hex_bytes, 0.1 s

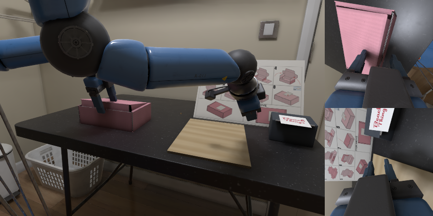R 275 152 545, 48 62 61, 6 67 -74, 32. L -204 162 659, 12 94 33, -33 35 -88, 71. Base. Camera 259, 0 26 97, 100 -1 0

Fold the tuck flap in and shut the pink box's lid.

94C86B80C82B7AE920A7F7FE81B83F800800800402800800800
